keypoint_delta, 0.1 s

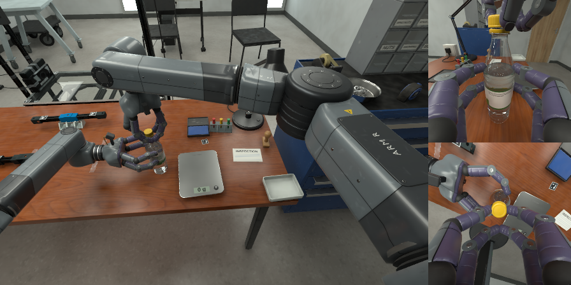R -216 478 496, 0 100 0, 83 0 56, 24, tips 23 -22 175, 22 21 175, -22 6 174, -22 -6 174. L -227 580 512, 99 9 13, 13 0 -99, 48, tips 23 32 175, 22 -35 174, -22 -36 175, -22 35 175. Camera 695, 0 72 69, 100 0 0

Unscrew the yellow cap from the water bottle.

R503499503515501505484500496t499530485i500459477m500463474r500538474 L500504500497500512502500483t499471489i500543483m500543482r500457483
